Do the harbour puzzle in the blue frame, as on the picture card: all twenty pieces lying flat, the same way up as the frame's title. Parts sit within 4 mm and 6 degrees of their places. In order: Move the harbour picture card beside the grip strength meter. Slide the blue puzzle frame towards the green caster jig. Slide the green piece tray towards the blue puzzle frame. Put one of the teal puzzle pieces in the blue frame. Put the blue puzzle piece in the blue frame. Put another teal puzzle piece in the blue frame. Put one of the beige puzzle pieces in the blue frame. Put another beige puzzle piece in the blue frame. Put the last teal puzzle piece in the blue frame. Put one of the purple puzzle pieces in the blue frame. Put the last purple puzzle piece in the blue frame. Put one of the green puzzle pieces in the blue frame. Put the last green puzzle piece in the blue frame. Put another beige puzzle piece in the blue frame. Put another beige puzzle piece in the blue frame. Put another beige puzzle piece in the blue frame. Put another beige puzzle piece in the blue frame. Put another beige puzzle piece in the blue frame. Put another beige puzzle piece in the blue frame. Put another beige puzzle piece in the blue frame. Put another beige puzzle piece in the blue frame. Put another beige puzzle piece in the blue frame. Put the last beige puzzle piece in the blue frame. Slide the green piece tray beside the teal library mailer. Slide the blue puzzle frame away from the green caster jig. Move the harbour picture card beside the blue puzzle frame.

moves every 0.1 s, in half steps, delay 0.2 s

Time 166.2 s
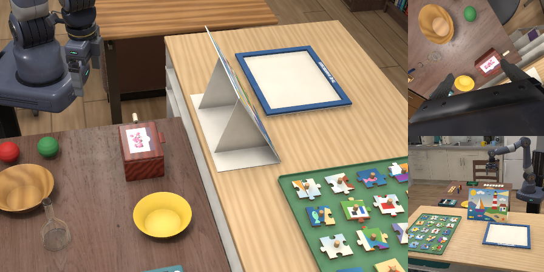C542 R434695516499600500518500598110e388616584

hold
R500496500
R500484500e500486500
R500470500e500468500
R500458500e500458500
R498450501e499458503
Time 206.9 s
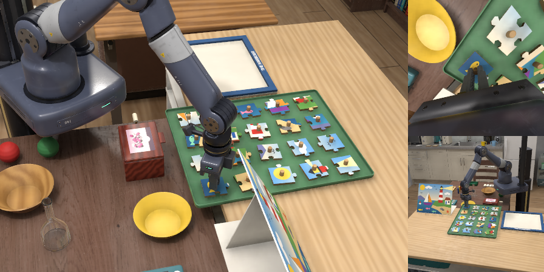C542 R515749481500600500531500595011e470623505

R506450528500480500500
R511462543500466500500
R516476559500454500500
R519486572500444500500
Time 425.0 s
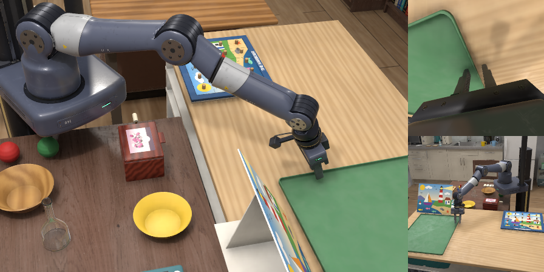C542 R584751497533594509475500597030e491662515

R485436516
R473434532499500503500
R457450550500500504500
R442468570498500505500
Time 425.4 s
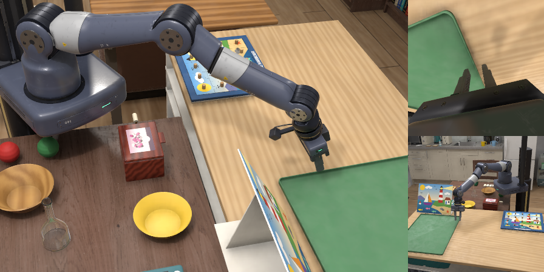C542 R583743499533594508475500597030e489653516

R430480584499500507500
R424488594499500507500
R422492594499500507500
R420494595499500507500
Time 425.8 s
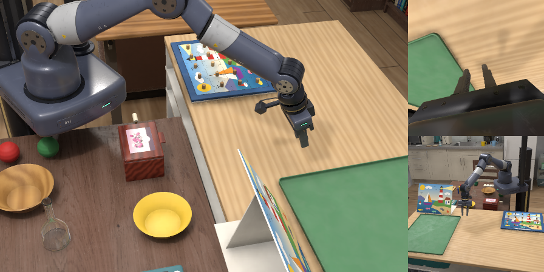C542 R570735516529595507475500597030e482630527

R420496595498500510500
R421496597498500510500
R422498594499500507500
R423498592499500507500
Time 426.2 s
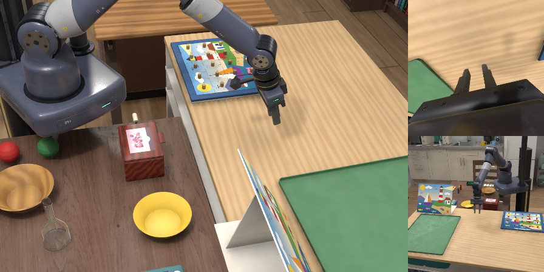C542 R555734534525597506475500597030e478620536

R422498594499500507500
R422498594499500507500
R422500594499500507500
R422500594500500509500
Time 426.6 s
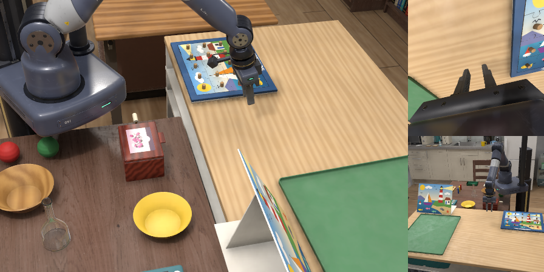C542 R536734558519598504475501597030e469611551

R424498594500500509500
R422498594499500507500
R424500594499500507500
R422500594499500507500
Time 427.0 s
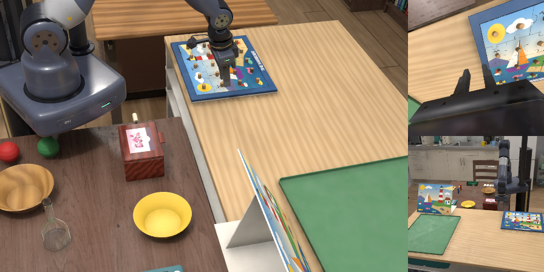C542 R520734580513599503475500597030e462607563

R423500592499498507500
R423502592500498509500
R424504594500500509500
R424506594499500507500
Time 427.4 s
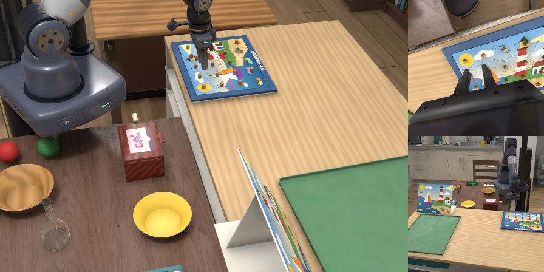C542 R505734598509600501475501597030e457606572

R423510592499500507500
R429514587501500506500
R441518573501500506500
R456520553
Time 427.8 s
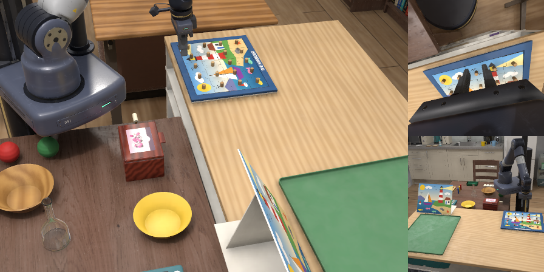C542 R487736622503600500475501597030e448609588

R472520535502500504500
R486514517
R495506504
hold
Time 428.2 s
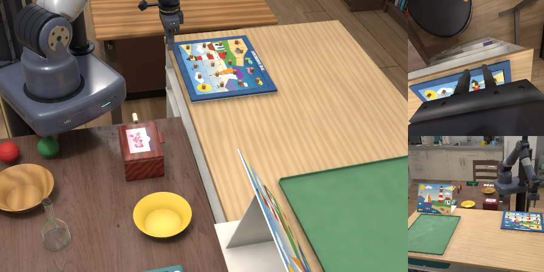C542 R479740632501600500475501597030e447612594

hold
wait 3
R501500497
hold
hold
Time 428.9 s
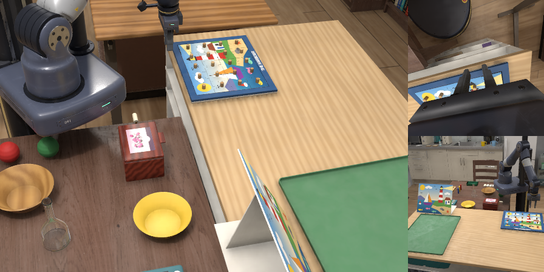C542 R478741633500600500475500597030e447613594

hold
R505520496500500500540
R510540493500500500540
R510544493500500500540
R505536498500500500540
R502526499500500500540
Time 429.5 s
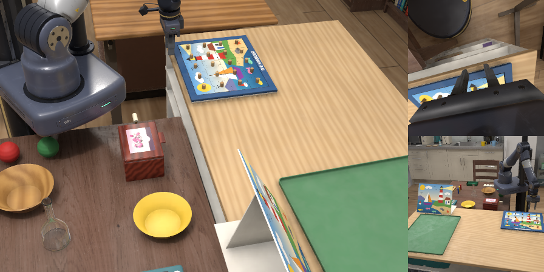C542 R480747632500600500475500597047e450618597

R502516499500500500540
R504508500
R512502501
R519498498
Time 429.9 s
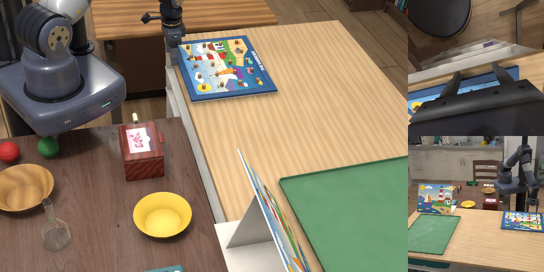C542 R481752632500600500475500597083e452621598

R527498492
R539498489
R551498486
R556498483
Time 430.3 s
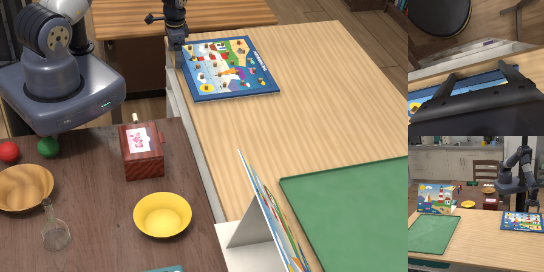C542 R484752632499600500475500597100e454622598

R556498483
R554498484
R554498484
R557498485
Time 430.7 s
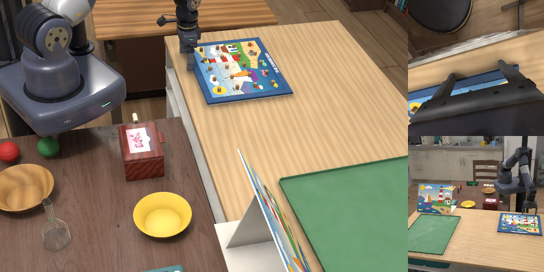C542 R495753629499600500475500597100e459625595

R557498485
R556498483
R554498484
R554498484
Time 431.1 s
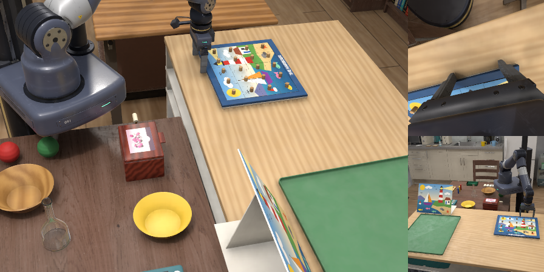C542 R506753626499600500475500597100e465628592

R554498484
R557498485
R557498485
R556498483
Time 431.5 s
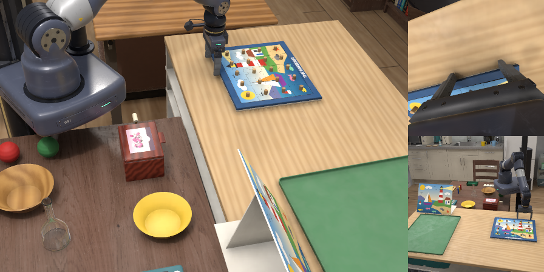C542 R518753623499600500475500597100e471633588

R554498484
R556498483
R554496484
R544496487
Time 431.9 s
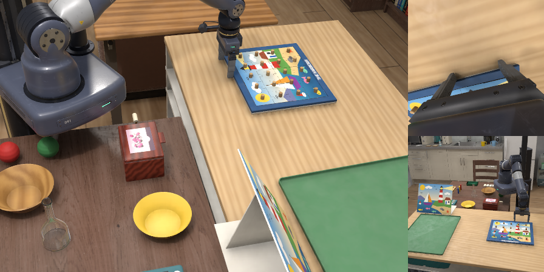C542 R530753620499600500475500597100e476639586

R531496490
R517498494
hold
hold
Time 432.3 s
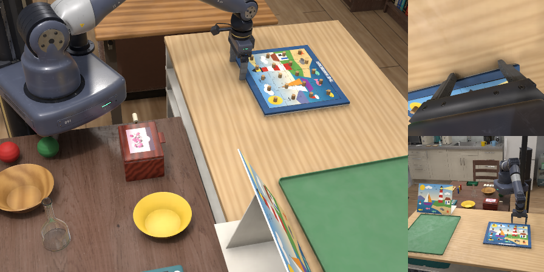C542 R538753617499600500475500597100e479643584

R498494496
R493488494
R489474496
R489462496
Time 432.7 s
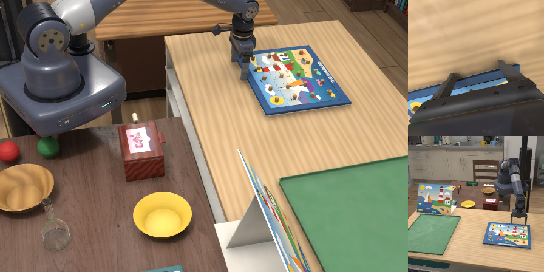C542 R537752617500600500475500597100e478642584

R483452492
R475446489
R470444487
R473448488
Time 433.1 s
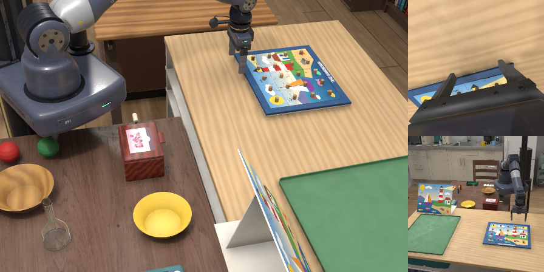C542 R535743616500600500475500597100e476635583

R483468492
R494488496500500500500
hold
hold
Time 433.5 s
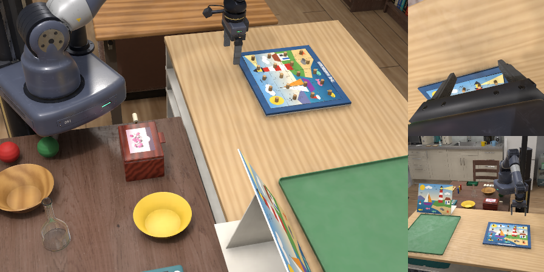C542 R530735614500600500475500597100e471626580

R501496487502504499460
R504492470502508499460
R508486446504512498460
R513480426505518498462
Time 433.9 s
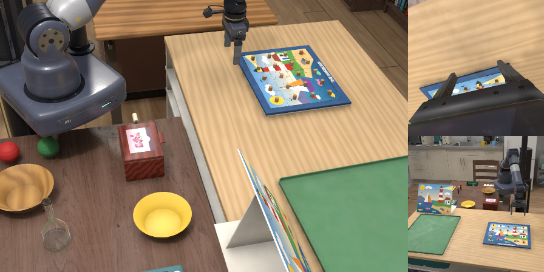C542 R531734612501600501477500597093e471625579

R516472405507524497500
R517468387509528496500
R516468381509530496500
R516468381508530494500
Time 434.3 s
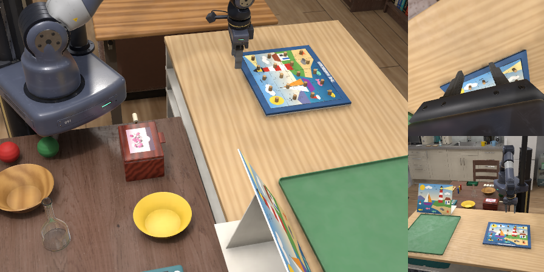C542 R534730595503600505492495600057e471618570

R515468382508530494500
R513466378506532495500
R513466378506532493500
R509466380506530493500
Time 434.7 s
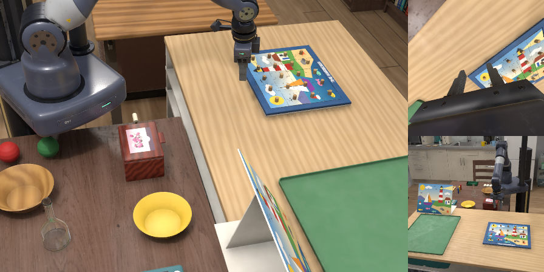C542 R538722565510599511518487598050e467609550

R509466380506530493500
R509468380505530491500
R507468379505530491500
R505466379505528491500
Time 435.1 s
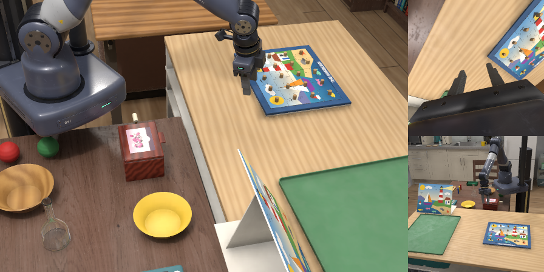C542 R540715541517598512537482591050e464605540

R504466378505528491500
R503466376504530489500
R500466379504530489500
R499466380502530490500
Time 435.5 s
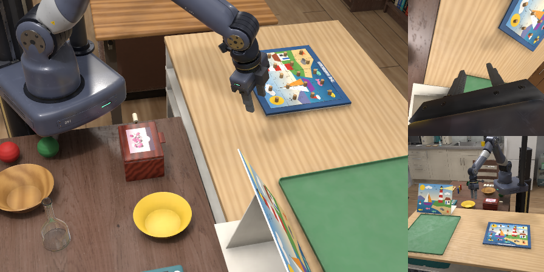C542 R541708514526596512555475580050e459603527

R497466376502530490500
R497466376502528490500
R494466375502528490500
R493468378501528488500
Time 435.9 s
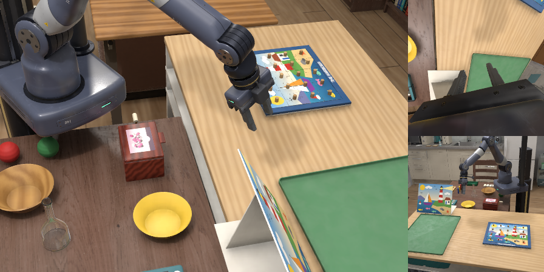C542 R541701487536593507569468565050e455602517

R491468377500530489500
R491468377500530489500
R489468378500528489500
R486472377498528490500
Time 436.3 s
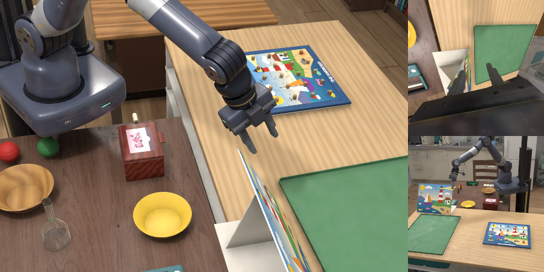C542 R539693456545589498580461546050e452605505

R483474374498528490500
R482478378497528488500
R484486396496524491500
R487496418497518493500
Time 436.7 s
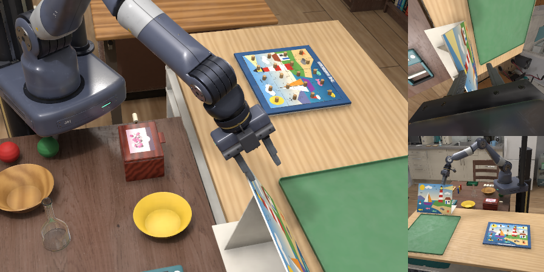C542 R536689432549586489584456531050e451610497

R490506443498514495500
R493510466498508496500
R495506485497504499500
hold
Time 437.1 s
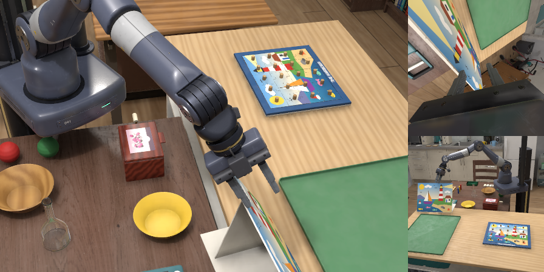C542 R534689416551584481585452521050e450615489

hold
R499498503
hold
hold
R497498503
